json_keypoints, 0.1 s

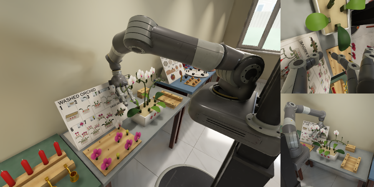R 602 110 168, -27 4 -96, -92 27 27, 24, tips 0 -25 176, 30 119 162, 0 22 178, -30 124 157. Base. Camera 24 621 642, 56 -67 -48, -76 -65 3
{"arm": {"points": [634.8, 105.0, 283.1, 622.6, 104.0, 161.7, 581.9, 116.1, 173.8], "thumb": [0.0, -25.1, 176.2], "index": [30.3, 118.8, 162.1], "middle": [0.0, 22.4, 178.3], "ring": [-30.3, 124.0, 157.4]}, "base": [0.0, 0.0, 0.000]}

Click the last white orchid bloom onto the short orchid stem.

{"arm": {"points": [626.4, 156.8, 249.4, 603.7, 152.6, 129.5, 562.8, 158.8, 145.2], "thumb": [0.0, -25.2, 176.1], "index": [30.3, 124.4, 156.5], "ring": [-30.3, 123.6, 157.6]}}
